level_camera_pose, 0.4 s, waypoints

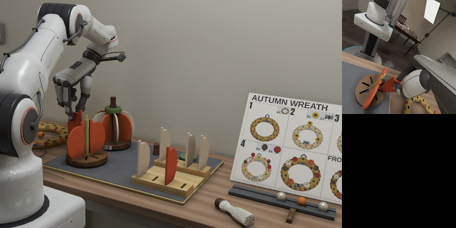R -307 405 1349, -3 100 -5, -68 -6 -73, 0, tips 22 55 176, 24 77 178, 9 64 89, -14 61 79, -31 60 72. Base. Camera 1365, 1 27 96, 100 -5 0
R423601587497600495432494427000t500500500i500500500m500500500r500500500l500500500 B500500500

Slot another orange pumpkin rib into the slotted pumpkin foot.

R426604586496600494433493427000t503514495i502485494l501500500
